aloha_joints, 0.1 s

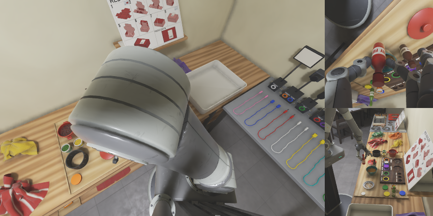R joints -86 24 -11 134 -31 27 12, 217 354 179, 23 -4 -97, 19 98 0, 30, tips 0 -29 176, 30 96 176, 0 25 178, -30 97 176. Torso joints 870. Base. Camera 7 160 923, 51 2 -86, 4 -100 0
[-1.505, 0.411, -0.196, 2.341, -0.534, 0.479, 0.205, 0.20, 0.000, -0.029, 0.176, 0.030, 0.096, 0.176, 0.000, 0.025, 0.178, -0.030, 0.097, 0.176, 0.870, 0.000, 0.000, 0.000]

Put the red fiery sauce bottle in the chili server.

[-1.462, 0.373, -0.189, 2.332, -0.534, 0.519, 0.140, 0.10, 0.000, -0.022, 0.174, 0.030, 0.096, 0.176, 0.000, 0.014, 0.175, -0.030, 0.098, 0.175, 0.870, 0.000, 0.000, 0.000]
